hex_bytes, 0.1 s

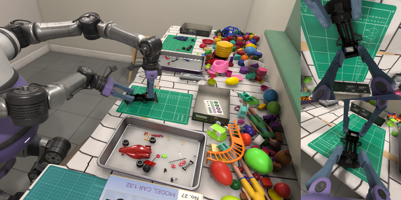R -79 546 799, 88 47 9, 10 0 -99, 44. L 9 534 809, 0 100 0, -13 0 99, 39. Camera 573, 1 58 81, 100 -2 0

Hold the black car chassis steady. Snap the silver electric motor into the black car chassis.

800800800800800800BD18008017F68047E4800FF7
